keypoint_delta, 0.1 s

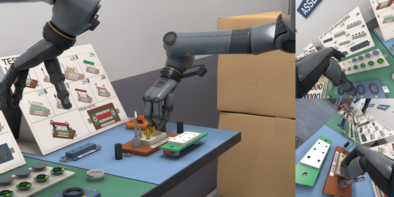R 28 364 1367, -2 100 -2, -72 -3 -69, 2, tips 17 38 123, 24 55 124, 6 57 125, -14 43 56. L -227 203 962, 0 100 0, 98 0 -22, 96, tips 17 13 122, 29 -106 123, 6 -107 125, -18 -107 121. Camera 419, -1 20 98, 100 3 0

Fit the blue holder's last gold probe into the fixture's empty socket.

R500506500497500497503501503t501510497i500495498m500493497r500500500 L500500500500500500500500500
